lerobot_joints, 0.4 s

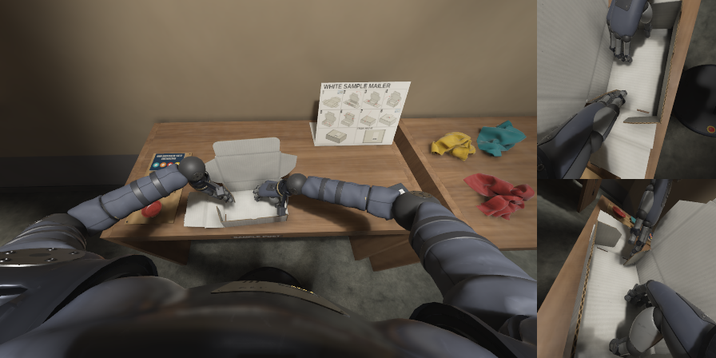R joints 53 18 -96 80 62 -32 -9, 446 62 17, 1 1 -100, 25 97 1, 72, tips 15 3 124, 21 90 126, 4 90 125, -12 92 121, -27 93 108. L joints 21 52 -46 112 50 -85 17, 356 269 82, -51 27 -82, -73 38 57, 29, tips 56 -104 74, 26 -143 97, 4 -153 102, -18 -145 97, -40 -122 85. Torso joints 823. Base. Head 8 57. Camera 114 8 721, 54 8 -84, 14 -99 0
{"right_j1.pos": 53.4, "right_j2.pos": 17.7, "right_j3.pos": -95.9, "right_j4.pos": 80.2, "right_j5.pos": 62.3, "right_j6.pos": -32.1, "right_j7.pos": -8.9, "right_grip.pos": 74, "right_thumb_x.pos": 15.0, "right_thumb_y.pos": 3.3, "right_thumb_z.pos": 124.4, "right_index_x.pos": 20.5, "right_index_y.pos": 89.7, "right_index_z.pos": 125.7, "right_middle_x.pos": 4.1, "right_middle_y.pos": 89.8, "right_middle_z.pos": 125.1, "right_ring_x.pos": -12.1, "right_ring_y.pos": 91.6, "right_ring_z.pos": 121.2, "right_little_x.pos": -27.3, "right_little_y.pos": 92.8, "right_little_z.pos": 107.9, "left_j1.pos": 20.9, "left_j2.pos": 52.3, "left_j3.pos": -46.0, "left_j4.pos": 111.9, "left_j5.pos": 49.9, "left_j6.pos": -85.4, "left_j7.pos": 17.1, "left_grip.pos": 30, "left_thumb_x.pos": 55.6, "left_thumb_y.pos": -104.0, "left_thumb_z.pos": 74.2, "left_index_x.pos": 26.3, "left_index_y.pos": -142.8, "left_index_z.pos": 96.9, "left_middle_x.pos": 4.2, "left_middle_y.pos": -152.7, "left_middle_z.pos": 102.3, "left_ring_x.pos": -17.7, "left_ring_y.pos": -145.2, "left_ring_z.pos": 97.3, "left_little_x.pos": -39.6, "left_little_y.pos": -122.4, "left_little_z.pos": 85.4, "t1.pos": 822.6, "forward.pos": 0.0, "left.pos": 0.0, "turn_left.pos": 0.0, "pan.pos": 8.1, "tilt.pos": 57.3}

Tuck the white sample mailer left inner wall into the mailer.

{"right_j1.pos": 52.8, "right_j2.pos": 16.3, "right_j3.pos": -96.9, "right_j4.pos": 76.7, "right_j5.pos": 64.6, "right_j6.pos": -31.8, "right_j7.pos": -11.4, "right_grip.pos": 82, "right_thumb_x.pos": 15.1, "right_thumb_y.pos": 5.5, "right_thumb_z.pos": 124.2, "right_index_x.pos": 20.5, "right_index_y.pos": 91.1, "right_index_z.pos": 124.8, "right_middle_x.pos": 3.1, "right_middle_y.pos": 107.8, "right_middle_z.pos": 126.1, "right_ring_x.pos": -12.1, "right_ring_y.pos": 91.7, "right_ring_z.pos": 121.2, "right_little_x.pos": -27.8, "right_little_y.pos": 92.2, "right_little_z.pos": 107.9, "left_j1.pos": 24.4, "left_j2.pos": 48.3, "left_j3.pos": -46.7, "left_j4.pos": 107.6, "left_j5.pos": 49.8, "left_j6.pos": -87.2, "left_j7.pos": 15.6, "left_grip.pos": 30, "left_thumb_x.pos": 55.7, "left_thumb_y.pos": -103.6, "left_thumb_z.pos": 74.7, "left_index_x.pos": 26.8, "left_index_y.pos": -143.1, "left_index_z.pos": 97.3, "left_middle_x.pos": 4.9, "left_middle_y.pos": -152.9, "left_middle_z.pos": 103.1, "left_ring_x.pos": -17.7, "left_ring_y.pos": -145.3, "left_ring_z.pos": 97.2, "left_little_x.pos": -39.6, "left_little_y.pos": -122.5, "left_little_z.pos": 85.3, "t1.pos": 821.4, "forward.pos": 0.0, "left.pos": 0.0, "turn_left.pos": 0.0, "pan.pos": 8.1, "tilt.pos": 57.3}
